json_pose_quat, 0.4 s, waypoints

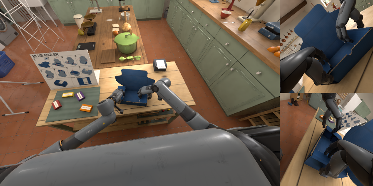R 467 -99 831, 1 2 -100, 36 93 2, 47, tips 17 15 124, 26 78 124, 6 79 125, -15 79 121. L 473 86 855, 26 -2 -96, -87 42 -25, 47, tips 16 -15 124, 26 -78 124, 6 -79 125, -15 -79 121. Head -8 59. Camera 115 -10 1493, 51 -7 -85, -14 -99 0
{"right": {"position": [0.467, -0.099, 0.831], "rotation": [0.003, 0.183, 0.983, 0.012], "gripper": 0.047, "thumb": [0.017, 0.015, 0.124], "index": [0.026, 0.078, 0.124], "middle": [0.006, 0.079, 0.125], "ring": [-0.015, 0.079, 0.121]}, "left": {"position": [0.473, 0.086, 0.855], "rotation": [0.106, -0.531, 0.837, -0.082], "gripper": 0.047, "thumb": [0.016, -0.015, 0.124], "index": [0.026, -0.078, 0.124], "middle": [0.006, -0.079, 0.125], "ring": [-0.015, -0.079, 0.121]}, "head": [-0.140, 1.027]}

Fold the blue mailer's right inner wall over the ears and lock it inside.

{"right": {"position": [0.469, -0.107, 0.816], "rotation": [-0.003, 0.150, 0.989, -0.005], "gripper": 0.040, "thumb": [0.017, 0.022, 0.124], "index": [0.026, 0.077, 0.124], "ring": [-0.015, 0.073, 0.121]}, "left": {"position": [0.471, 0.089, 0.844], "rotation": [0.094, -0.535, 0.837, -0.072], "gripper": 0.044, "middle": [0.006, -0.073, 0.125], "ring": [-0.016, -0.079, 0.121]}}
